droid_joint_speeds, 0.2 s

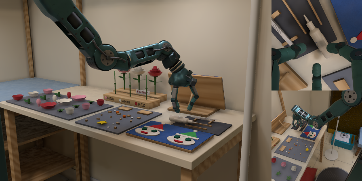R joints 5 32 67 -27 -67 -135, 614 -89 70, 4 0 -100, -70 71 -3, 45, tips 0 -31 153, 26 15 153, -27 16 153. Torso joints 726. Base. Camera -219 -875 387, 59 78 -21, 79 -61 -2

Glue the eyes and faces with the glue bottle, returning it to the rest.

[-0.01, 0.12, -0.29, -0.02, 0.03, -0.02, 0.69, 0.000, 0.000, 0.000, 0.000, 0.000, 0.000, 0.000, 0.000, 0.000, 0.000, 0.000, 0.000, 0.00]
